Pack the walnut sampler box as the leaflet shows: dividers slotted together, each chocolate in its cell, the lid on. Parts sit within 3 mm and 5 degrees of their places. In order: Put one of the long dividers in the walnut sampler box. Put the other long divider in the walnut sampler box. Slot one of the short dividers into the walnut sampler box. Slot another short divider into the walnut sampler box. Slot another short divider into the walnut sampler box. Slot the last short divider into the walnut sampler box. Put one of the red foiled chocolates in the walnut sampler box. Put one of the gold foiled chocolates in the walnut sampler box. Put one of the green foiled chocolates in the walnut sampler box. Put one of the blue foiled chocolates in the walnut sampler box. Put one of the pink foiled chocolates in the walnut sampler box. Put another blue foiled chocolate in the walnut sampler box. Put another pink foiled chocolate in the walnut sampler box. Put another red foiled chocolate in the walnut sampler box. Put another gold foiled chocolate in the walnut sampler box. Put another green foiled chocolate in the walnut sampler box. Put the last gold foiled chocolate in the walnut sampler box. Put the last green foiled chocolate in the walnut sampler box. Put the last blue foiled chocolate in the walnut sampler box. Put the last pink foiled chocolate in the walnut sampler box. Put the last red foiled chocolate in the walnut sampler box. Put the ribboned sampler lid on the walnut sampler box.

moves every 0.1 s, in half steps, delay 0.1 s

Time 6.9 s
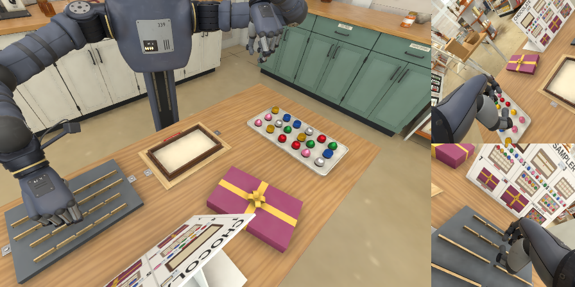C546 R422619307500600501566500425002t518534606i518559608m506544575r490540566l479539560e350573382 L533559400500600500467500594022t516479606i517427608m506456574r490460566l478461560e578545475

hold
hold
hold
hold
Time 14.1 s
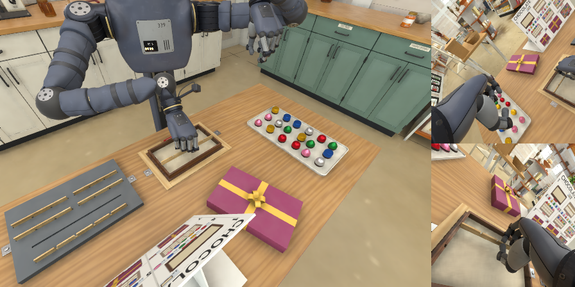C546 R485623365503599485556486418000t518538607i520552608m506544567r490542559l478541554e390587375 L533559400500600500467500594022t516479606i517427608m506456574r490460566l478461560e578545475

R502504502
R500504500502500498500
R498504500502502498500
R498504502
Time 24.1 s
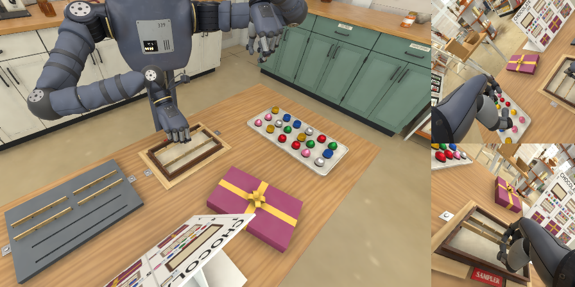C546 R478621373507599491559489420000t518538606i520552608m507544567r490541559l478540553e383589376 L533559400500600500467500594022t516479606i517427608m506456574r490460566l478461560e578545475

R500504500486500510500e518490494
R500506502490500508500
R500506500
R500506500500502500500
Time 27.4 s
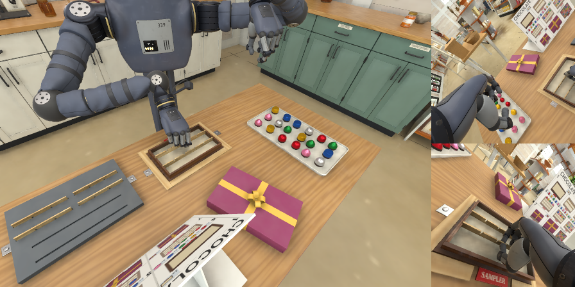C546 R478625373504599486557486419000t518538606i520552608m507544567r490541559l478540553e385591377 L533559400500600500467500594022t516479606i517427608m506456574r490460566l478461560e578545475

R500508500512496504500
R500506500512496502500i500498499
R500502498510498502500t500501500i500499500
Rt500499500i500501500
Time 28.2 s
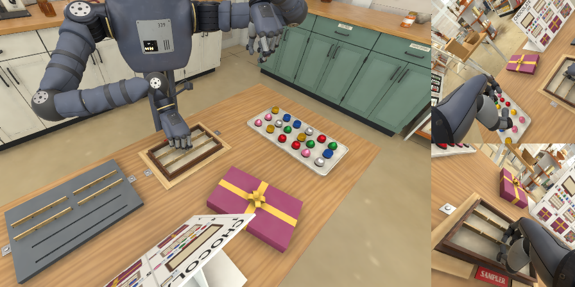C546 R479627373501600496559496420000t518536606i519554608m507544567r490541559l478540553e384590377 L533559400500600500467500594022t516479606i517427608m506456574r490460566l478461560e578545475

Rt500499500
R498498500
R498484502t500498500
R498468500t500497500i500501500
R492454494t500499500i499503500m500500502r500500501l500500501e496472488
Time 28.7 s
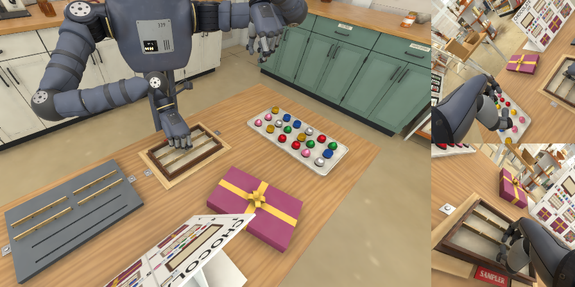C546 R478626373501600496559496420000t518535606i519556608m507544567r490541559l478540553e384590377 L533559400500600500467500594022t516479606i517427608m506456574r490460566l478461560e578545475

R478448484t500501500m500500504r500500502l501499502
R454450468502498500500m500500505l501498503
R434458453502496500500i500501500m500500505r500500502l501498503
R420476443502496500500m500500502r500500502
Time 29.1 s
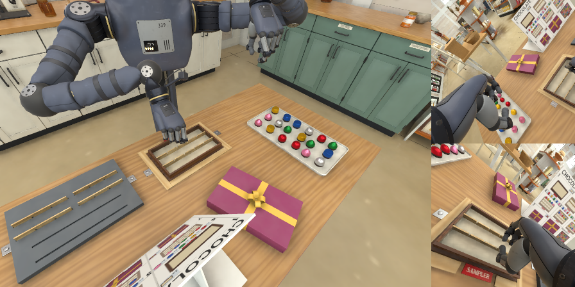C546 R474616370501600496560496420002t518534606i518559608m507544570r490541561l479539555e380584375 L533560400500600500467500594022t516479606i517427608m506456574r490460566l478461560e578545475

R413492441502496502500m500500502l500500502
R411500439502496502500r500500502e404476527
R411500439502496500500r500500502e410472531
R411498439502496500500l500501501
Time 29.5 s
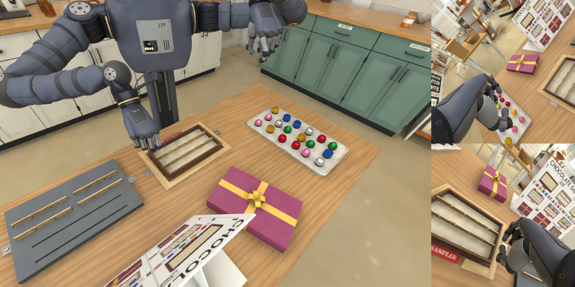C546 R456613357500600497562498422002t518535606i519559608m507543573r490541563l479538558e360579379 L533559400500600500467500594022t516479606i517427608m506456574r490460566l478461560e578545475

R411500439502496500500r500500502
R411500437r500499501l500501501
R413502439502498500500r500499501l500500501
R420514443502496502500
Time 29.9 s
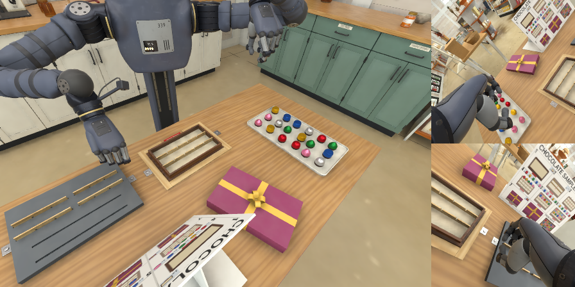C546 R437613344501600499564499424002t518535606i519559608m507544574r490541565l479539559e344574386 L533559400500600500467500594022t516479606i517427608m506456574r490460566l478461560e578545475

R430528451
R454536466500498500500
R476534484
R492522494
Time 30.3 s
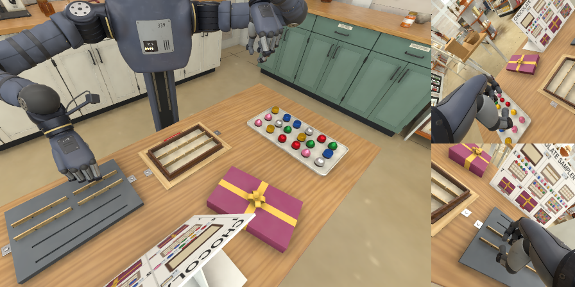C546 R422617334500600500566500425002t518535606i519559608m507544574r490540566l478539560e336573392 L533559400500600500467500594022t516479606i517427608m506456574r490460566l478461560e578545475

R498508498
hold
hold
hold
R502514500
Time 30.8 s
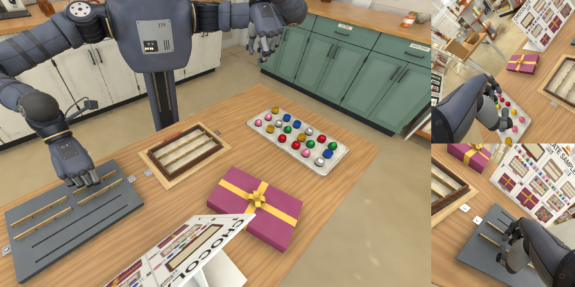C546 R421620333500600500566500425002t518535606i519559608m507544574r490540566l478539560e336574393 L533559400500600500467500594022t516479606i517427608m506456574r490460566l478461560e578545475

R502526500
R500530500
R500524500
R500514502
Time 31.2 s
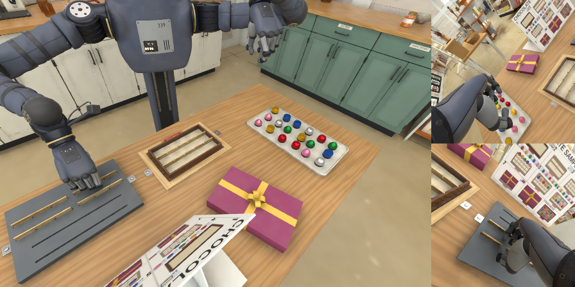C546 R421625333500600500566500425002t518535606i519559608m507544574r490540566l478539560e336575393 L533559400500600500467500594022t516479606i517427608m506456574r490460566l478461560e578545475

hold
hold
Rt500504500i500496500
Ri500495500
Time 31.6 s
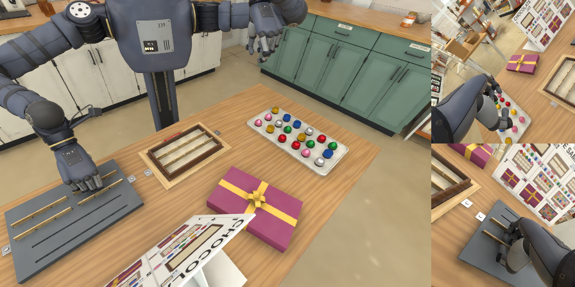C546 R421626333500600500566500425002t518535606i519559608m507544574r490540566l478539560e336576393 L533559400500600500467500594022t516479606i517427608m506456574r490460566l478461560e578545475

Ri500495500
Rt500502500i501495499
hold
Rt500498499i500499499
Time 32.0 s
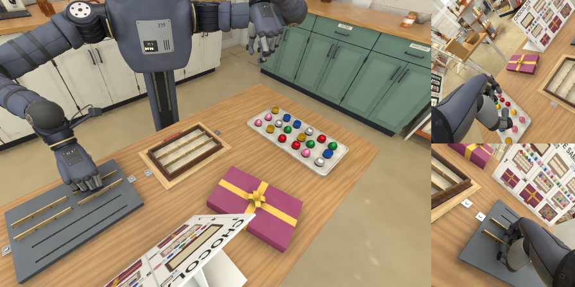C546 R421626333500600500566500425000t518538606i519554608m507544574r490540566l478539560e336576393 L533559400500600500467500594022t516479606i517427608m506456574r490460566l478461560e578545475

Rt500500498i500498498m500500498r500500498l501500498
Rm500500497r500500497
Rt500503499i500497499m500500497l501500497
Ri500498500m500500497r500500497
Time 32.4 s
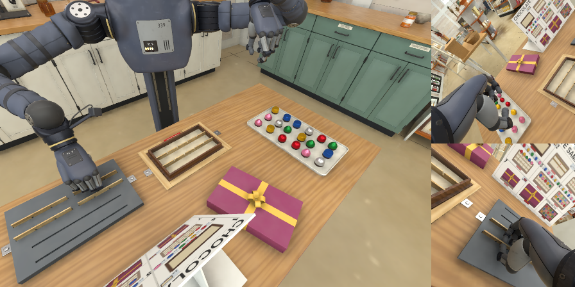C546 R421626333500600500566500425000t518537605i519553607m507544572r490540564l479539558e336576393 L533559400500600500467500594022t516479606i517427608m506456574r490460566l478461560e578545475

Rm500500497r500500497l500500497
Rm500500497
Ri500497499m500500497r499501498l500501498
R500498500
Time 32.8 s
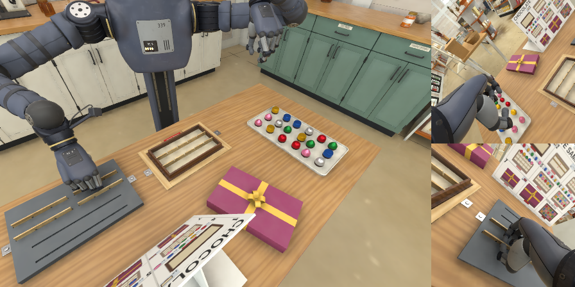C546 R421626333500600500566500425000t518538605i519553608m507544568r491540561l479539555e336576393 L533559400500600500467500594022t516479606i517427608m506456574r490460566l478461560e578545475

R500494500l500501499
R500486500e500486496
R500474500e500486496
R500466500500498500500e500486496
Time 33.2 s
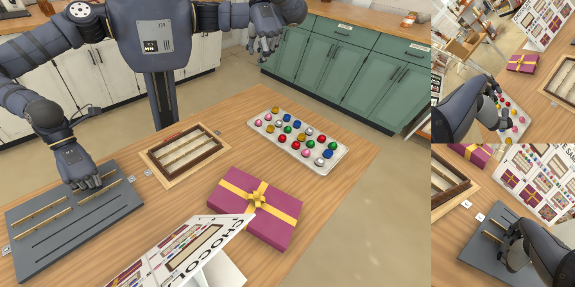C546 R421625333500600500566500425000t518538606i519552608m507544566r490541560l478540554e336575393 L533559400500600500467500594022t516479606i517427608m506456574r490460566l478461560e578545475

R508458508502494500500
R520452514500488500500
R540462526500478498500
R554474536500468496500
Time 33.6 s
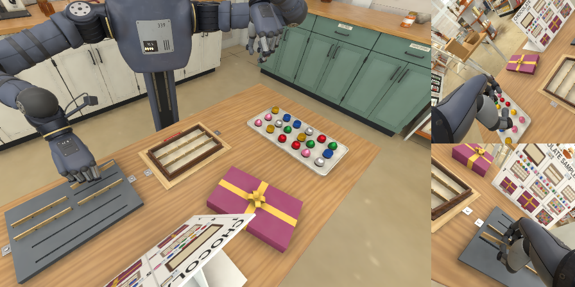C546 R423617335500600500569500428000t518538606i519552608m507544566r490541560l478540554e336572391 L533559400500600500467500594022t516479606i517427608m506456574r490460566l478461560e578545475

R562488541500464496500
R564494541500462496500
R564500541500462498500
R564500541500462498500
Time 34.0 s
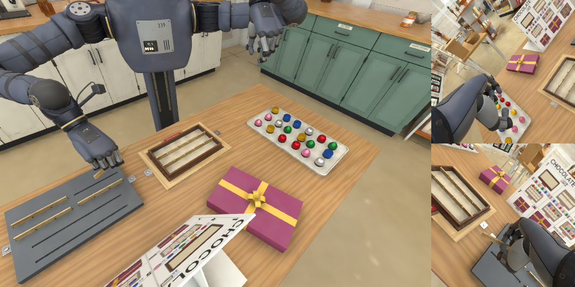C546 R436613343503600500585498448000t518538606i519552608m507544566r490541560l478540554e341573388 L533559400500600500467500594022t516479606i517427608m506456574r490460566l478461560e578545475

R564500543500462496500
R562500543502462496500
R562500543502462496500
R564500541500462496500e546508478
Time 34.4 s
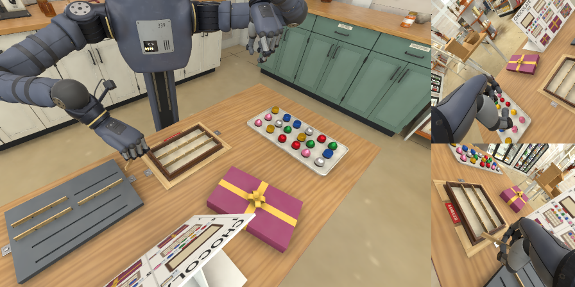C546 R450613352504600501596496474000t518538606i519552608m507544566r490541560l478540554e350576383 L533559400500600500467500594022t516479606i517427608m506456574r490460566l478461560e578545475

R564500541500462496500
R564500541500462496500
R564500541500462496500
R564500541500462496500
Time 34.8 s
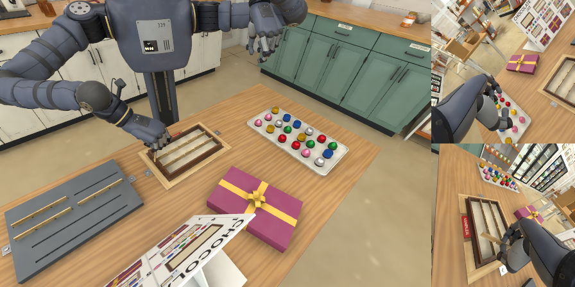C546 R464613361506600503600494502000t518538606i519552608m507544566r490541560l478540554e361578378 L533559400500600500467500594022t516479606i517427608m506456574r490460566l478461560e578545475

R564498541500462496500
R564498543500464496500
R564500543500464496500
R562502541500462496500e574502491
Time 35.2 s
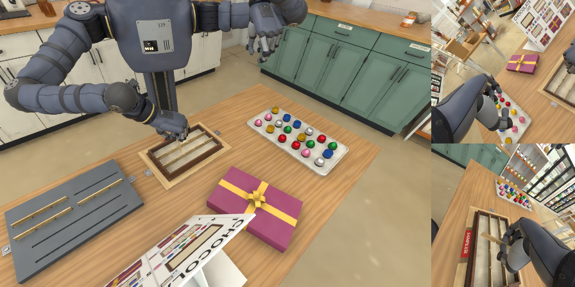C546 R477613370508600505595491529000t518538606i519552608m507544566r490541560l478540554e376581375 L533559400500600500467500594022t516479606i517427608m506456574r490460566l478461560e578545475

R560512539500462496500
R556522538500466496500
R540534528500478498500
R522536516500488498500
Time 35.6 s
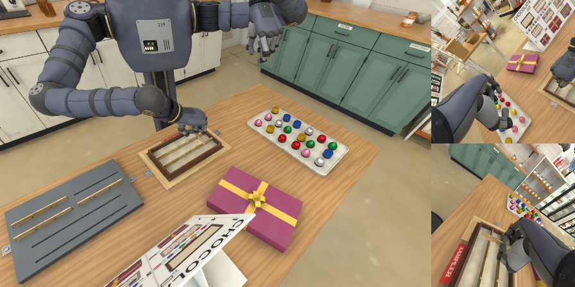C546 R490616379509599507583489554000t518538606i519552608m507544566r490541560l478540554e391583374 L533559400500600500467500594022t516479606i517427608m506456574r490460566l478461560e578545475

R508524506
R502508502
hold
hold
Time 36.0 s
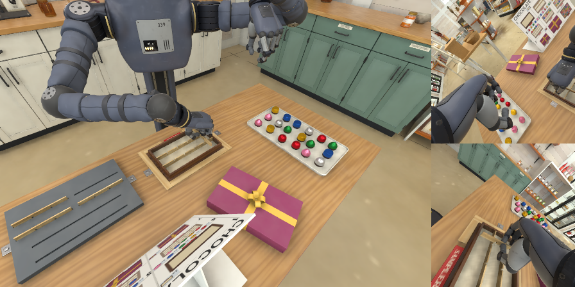C546 R494621381509599508580488558000t518538606i519552608m507544566r490541560l478540554e395586375 L533559400500600500467500594022t516479606i517427608m506456574r490460566l478461560e578545475

hold
Rt501503499r500501499
hold
hold
R500504498494500494500
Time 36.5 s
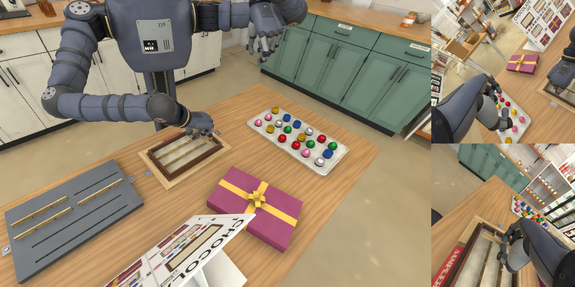C546 R494621381509599508580488558000t518538606i519552608m507544566r490542559l478540554e395586375 L533559400500600500467500594022t516479606i517427608m506456574r490460566l478461560e578545475

R500508498490500490500
R498510500494500492500
R498508500498500496500
R498506502
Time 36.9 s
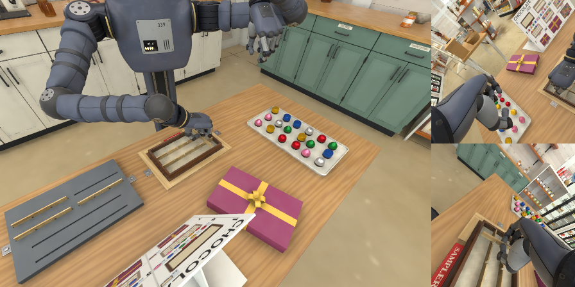C546 R494622380514599503580486559000t518538606i519552608m507544566r490542559l478540554e393587375 L533559400500600500467500594022t516479606i517427608m506456574r490460566l478461560e578545475

R496504504
R498506504502500502500
R500508502504500504500
R502510502504500504500
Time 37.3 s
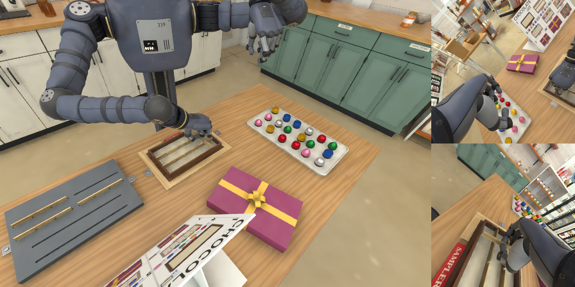C546 R493623381514599504580486559000t518538606i519552608m507544566r490542559l478540554e392588376 L533559400500600500467500594022t516479606i517427608m506456574r490460566l478461560e578545475

R502510500504500504500
R502508498
R500506498502500502500
R498504498
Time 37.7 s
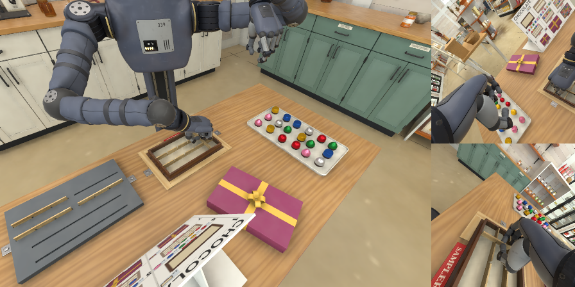C546 R494625381511599506580487558000t518538606i519552608m507544566r490542559l478540554e394589376 L533559400500600500467500594022t516479606i517427608m506456574r490460566l478461560e578545475

R498502498
R498504498
R500506500
hold
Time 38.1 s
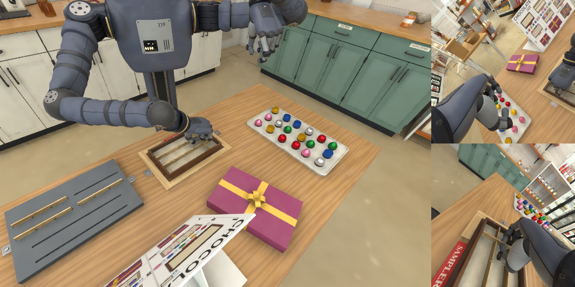C546 R493626381511599507580487558000t518538606i519552608m507544566r490542559l478540554e394589376 L533559400500600500467500594022t516479606i517427608m506456574r490460566l478461560e578545475

R500502500
hold
R500500500502500500500
hold
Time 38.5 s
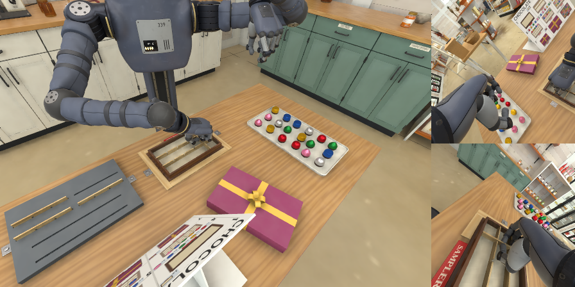C546 R493627381511599507580487558000t518538606i519552608m507544566r490542559l478540554e394589376 L533559400500600500467500594022t516479606i517427608m506456574r490460566l478461560e578545475

hold
R500500500496498504500
R500500500492496508500
R500498500492494510500
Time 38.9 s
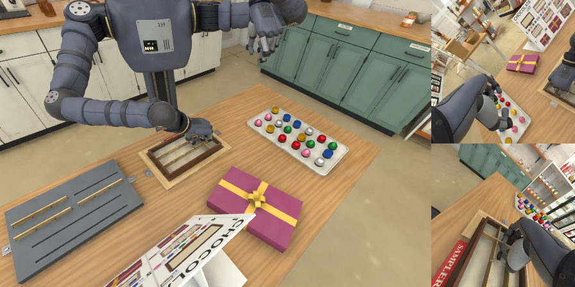C546 R493627381509599506580489559000t518538606i519552608m507544566r490542559l478540554e394589376 L533559400500600500467500594022t516479606i517427608m506456574r490460566l478461560e578545475

R500500500492494510500t501502500
R500500502t500501500i500499500
R502500502t500499500i500501500
Rt500498500i500502500
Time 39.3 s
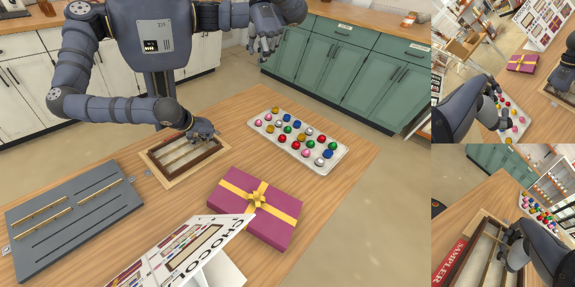C546 R493627381504600502578496562000t518538606i519552609m507544566r490542559l478540554e397586375 L533559400500600500467500594022t516479606i517427608m506456574r490460566l478461560e578545475

Rt500496500i500503500
Rt500497500
Rt500499500i499504500m500500502r500500502l500500501
R500496500t500502500m500500505l501499503
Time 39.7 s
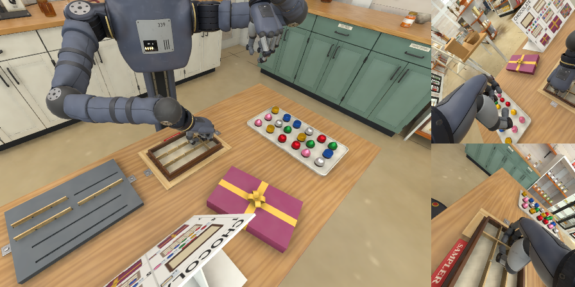C546 R493627381504600502578496562001t518534606i519555609m507544566r490542559l478540554e398586375 L533559400500600500467500594022t516479606i517427608m506456574r490460566l478461560e578545475

R500482500m499500506l501498503
R498468500t499500500i500502499m499500502r500500502l501498503
R490454494500504502500m500500502r500500502l500500502e490472488
R478448484500510502500m500500502r500500502l500500502e474468486
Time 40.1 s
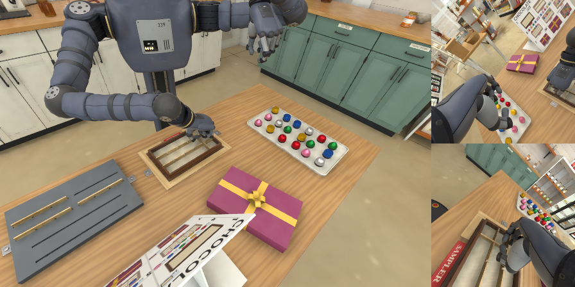C546 R493622381504600502579496562001t518535606i518559608m506544571r490542562l479538557e398585375 L533559400500600500467500594022t516479606i517427608m506456574r490460566l478461560e578545475

R456450466500520500500r500500502e448472488
R436460455500528500500m500500502r500500502l500500502
R422476445500534500500
R418492443502536502500r500499501
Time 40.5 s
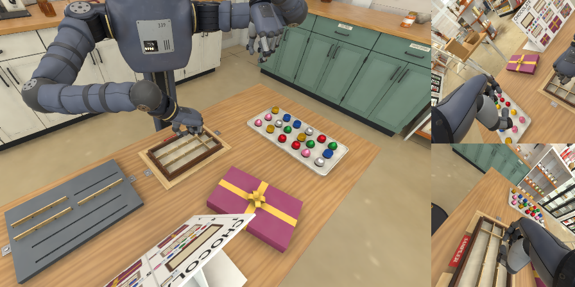C546 R483613373503600501588497548002t517535606i518560608m506543574r490541564l478539559e387579372 L533559400500600500467500594022t516479606i517427608m506456574r490460566l478461560e578545475

R418500443502536502500r500499501
R419500441500536502500
R419500441500536502500
R419500441500536502500e426482521
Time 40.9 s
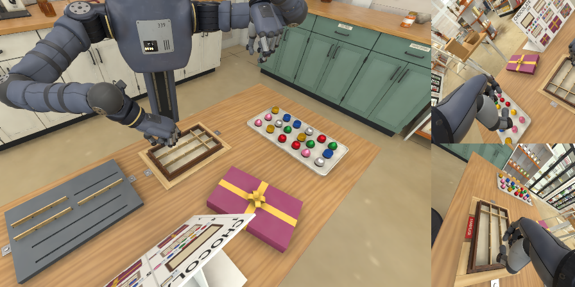C546 R465612360503600501597497523002t517535606i518560608m506543574r490541565l478539560e369578375 L533559400500600500467500594022t516479606i517427608m506456574r490460566l478461560e578545475

R420500443500536500500r500500501
R418500443500536500500
R418500443500536502500
R420500443500536502500
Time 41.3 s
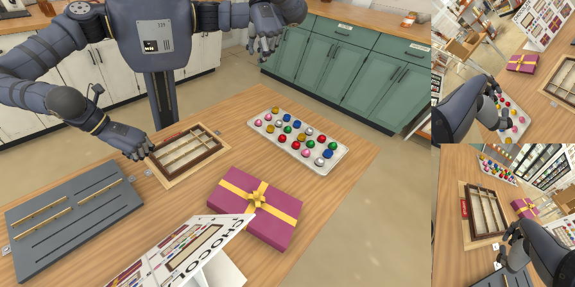C546 R448612348503600500600497496002t517535606i518560608m506543574r490541566l478539560e354575380 L533559400500600500467500594022t516479606i517427608m506456574r490460566l478461560e578545475

R419500441500536502500
R419500441500536502500
R419500441500536502500
R420500443500536502500
